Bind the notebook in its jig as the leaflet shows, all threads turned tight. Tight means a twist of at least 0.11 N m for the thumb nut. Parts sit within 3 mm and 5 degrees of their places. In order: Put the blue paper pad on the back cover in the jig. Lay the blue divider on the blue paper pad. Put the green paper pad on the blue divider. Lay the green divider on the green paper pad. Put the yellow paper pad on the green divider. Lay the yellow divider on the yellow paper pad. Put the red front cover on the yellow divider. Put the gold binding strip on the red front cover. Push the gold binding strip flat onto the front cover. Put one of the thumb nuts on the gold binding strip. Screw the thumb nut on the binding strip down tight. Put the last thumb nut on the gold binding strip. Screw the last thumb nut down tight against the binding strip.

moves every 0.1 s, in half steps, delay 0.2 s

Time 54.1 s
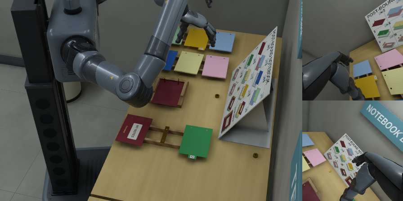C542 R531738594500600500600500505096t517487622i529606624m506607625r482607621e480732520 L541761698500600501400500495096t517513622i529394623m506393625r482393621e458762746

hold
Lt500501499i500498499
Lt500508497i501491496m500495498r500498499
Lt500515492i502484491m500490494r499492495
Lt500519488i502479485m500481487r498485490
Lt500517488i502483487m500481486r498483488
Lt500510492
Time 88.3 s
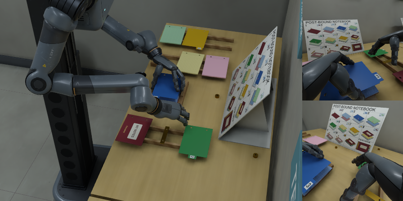C542 R508805567500588547599505491096t517488622i529604624m506606625r482606621e398749556 L508806610496581442405516528096t517512622i528405627m506394625r482396620e416749694

L500508500
L500508500
Lt499495502i500498499m500502500r499501500
hold
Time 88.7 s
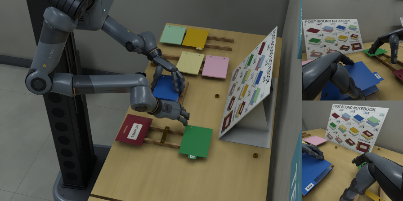C542 R508805567500588547599505491096t517488622i529604624m506606625r482606621e398749556 L507808610496581442405516528096t518513622i528404627m506394625r482396621e416749694

hold
hold
hold
hold
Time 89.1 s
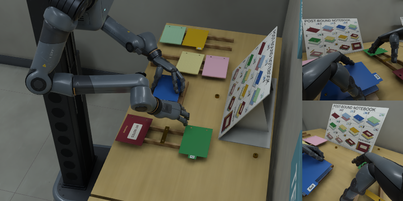C542 R508805567500588547599505491096t517488622i529604624m506606625r482606621e398749556 L507808610496581442405516528096t518513622i528407627m506393624r482395620e416749694

L500500498
hold
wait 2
L498500500498504500500
L496500500498506500500
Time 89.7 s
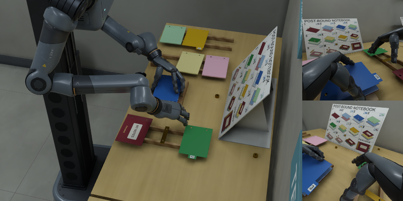C542 R508805567500588547599505491096t517488622i529604624m506606625r482606621e398749556 L507808609496581442405516528096t518513622i528407627m506393624r482395620e416749694

L500500500500504500500
Lt498495501
hold
L498500500t500498501m500502500r500502501
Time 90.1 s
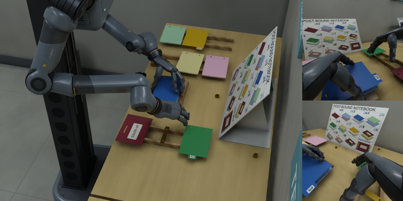C542 R508805567500588547599505491096t517488622i529604624m506606625r482606621e398749556 L507808609495581442406516531094t518510622i528407627m506394624r482396620e418750696

hold
hold
Lr500501500
Lr500499500
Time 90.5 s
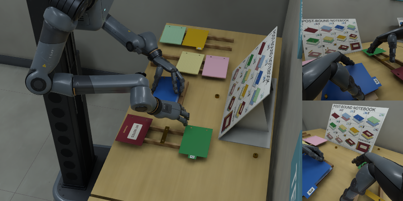C542 R508805567500588547599505491096t517488622i529604624m506606625r482606621e398749556 L507808609495581442406516531091t517508623i528407627m506395624r482398621e418750696

Lr500499500
Li500496498r500501500
Lt500498500i500497498r500501500
Li500497498
Li500497498m500503500
L502502500t499498501i500497498
L504502500i500497498
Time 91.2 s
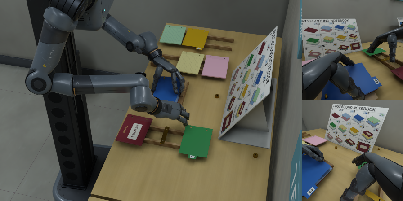C542 R508805567500588547599505491096t517488622i529604624m506606625r482606621e398749556 L507808609494581442406516531090t518508623i528407627m506395624r482397621e418750696

Li500497498m500503501
Li500497498
L500502500i500496498
L500504500i500496498
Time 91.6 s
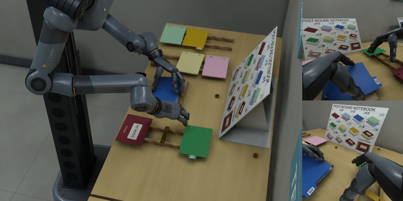C542 R508805567500588547599505491096t517488622i529604624m506606625r482606621e398749556 L507809609494581442406516531088t517508624i528409627m506397625r482398621e419750696

Li500496498
Li500496498
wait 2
L504502500i501495498m500501500
L508502500t499500500i501490497m500499500r500499500
L510502498t499506498i502484495m500495499r499494499
L510500498t499504499i501488497m500498500r500498500
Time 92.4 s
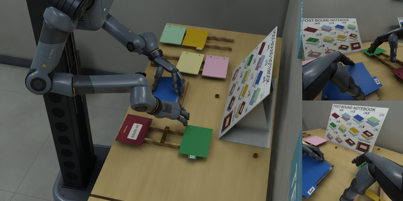C542 R508805567500588547599505491096t517488622i529604624m506606625r482606621e398749556 L508809609494581442406515531088t518508624i528408627m506398625r482398621e419750696

L508498498t500509496i501487495m500493498r499494498
L506498500t500509495i501490495m500493497r499494497
L504500500t500506497i501491496
L502500500t500502499i501494497
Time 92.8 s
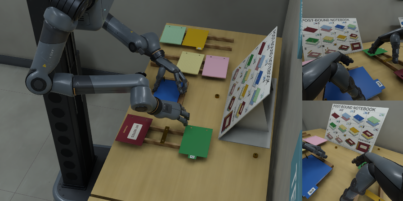C542 R508805567500588547599505491096t517488622i529604624m506606625r482606621e398749556 L510809609494581442406516531096t517517620i529394624m506390623r482391619e421751696

Lr500499500
hold
hold
hold
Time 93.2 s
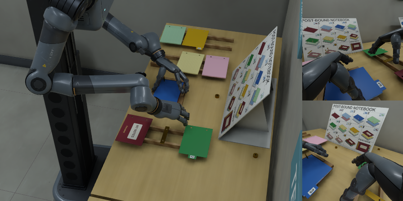C542 R508805567500588547599505491096t517488622i529604624m506606625r482606621e398749556 L510809609494581442406516531096t517518620i529392623m506387621r481388618e421751696

hold
L500498500
L500484500
L500468502t500497502i500501501m500502502r500503502
L500452510t500494503m500505503r501505503
